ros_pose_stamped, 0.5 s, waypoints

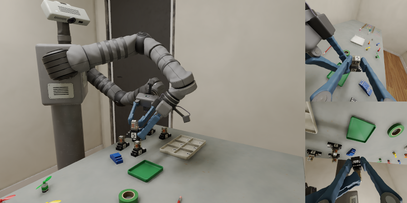R 351 -382 154, -55 25 -80, -37 -93 -3, 29. L 325 -358 196, -49 -76 -42, -86 50 10, 27. Camera 222 -1122 444, 21 95 -21, 98 -22 0
right_pose: {position: {x: 0.3508, y: -0.3819, z: 0.1544}, orientation: {x: -0.932, y: 0.176, z: 0.309, w: 0.074}}
right_gripper: {position: 0.0288}
left_pose: {position: {x: 0.3252, y: -0.3578, z: 0.1958}, orientation: {x: 0.446, y: -0.715, z: 0.230, w: 0.486}}
left_gripper: {position: 0.0270}

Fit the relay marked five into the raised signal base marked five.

right_pose: {position: {x: 0.3510, y: -0.3821, z: 0.1556}, orientation: {x: -0.931, y: 0.174, z: 0.312, w: 0.075}}
right_gripper: {position: 0.0005}
left_pose: {position: {x: 0.3289, y: -0.3527, z: 0.2000}, orientation: {x: 0.445, y: -0.715, z: 0.230, w: 0.486}}
left_gripper: {position: 0.0420}
